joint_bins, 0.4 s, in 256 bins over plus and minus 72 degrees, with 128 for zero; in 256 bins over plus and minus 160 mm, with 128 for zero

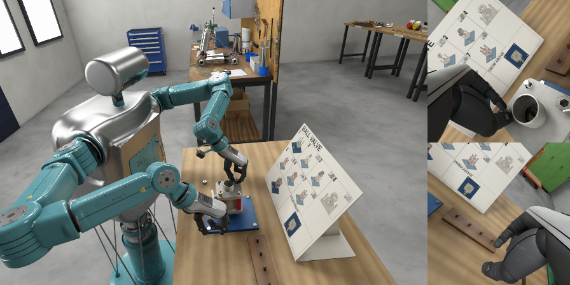R joints 114 67 -98 119 75 -64 42, 500 -266 187, 0 0 -100, 97 26 0, 16, tips 15 25 124, 15 69 125, 6 43 74. L joints 111 15 -102 107 63 -84 101, 497 10 146, 0 0 -100, -100 -9 0, 1, tips 17 -36 123, 17 -57 125, 6 -45 62. Torso joints 291. Base. Camera 675 -712 740, -29 81 -51, 95 31 -5

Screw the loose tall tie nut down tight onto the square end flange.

128 128 128 127 128 129 127 44 128 128 128 128 128 128 128 128 128 131 128 131 126 132 127 124 0 132 129 129 128 127 129 128 128 128 128 128 128 128
